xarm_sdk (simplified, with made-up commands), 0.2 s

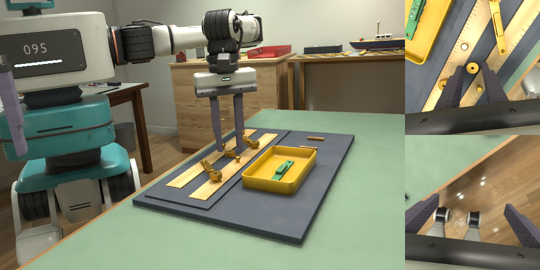R 484 -67 170, 0 0 -100, 0 -100 0, 128. L 322 382 50, 0 0 -100, -18 -98 0, 35. Base. Camera 1011 135 307, -92 25 -30, 29 95 -10
right.set_servo_cartesian([484.2, -66.7, 169.7, -180.0, 0.0, 0.0])
right.set_gripper_position(850)
left.set_servo_cartesian([321.9, 382.0, 50.1, 179.9, -0.1, -10.2])
left.set_gripper_position(231)
base.move(0.0, 0.0, 0.0)

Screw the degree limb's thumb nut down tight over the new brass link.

left.set_servo_cartesian([321.9, 382.0, 38.1, 179.9, -0.1, -10.3])
base.move(-0.1, 0.0, 0.0)
